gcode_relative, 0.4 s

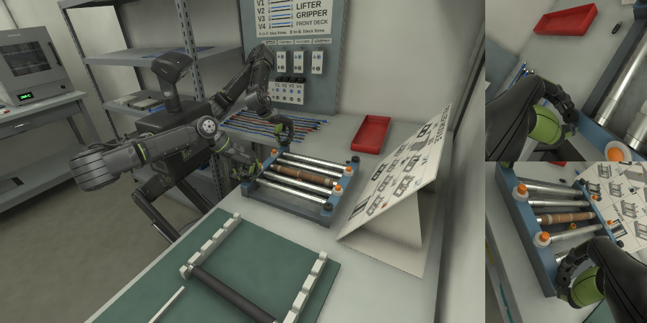R 414 -78 76, 0 0 -100, 80 59 -1, 18, tips 14 28 124, 23 60 125, 7 63 125, -10 43 56, -22 42 51. L 414 195 75, 0 0 -100, -49 -87 0, 18, tips 15 -30 124, 24 -64 125, 6 -62 125, -10 -42 56, -22 -42 51. Base. Camera 835 -605 552, -54 66 -52, 81 57 -11

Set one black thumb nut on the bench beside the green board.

T1 G91 G1 X4.8 Y-8.5 Z19.4 A-0.1 B0.1 C-4.0 S2.9
T2 G91 G1 X0.1 Y-0.2 Z23.4 A-0.1 B0.3 C-1.3 S22.1
T2 M100 (thumb) -3.7 18.0 4.2
T2 M100 (index) 1.2 -9.9 2.3
T2 M100 (middle) 0.6 -9.1 2.6
T2 M100 (ring) 0.1 1.0 0.2
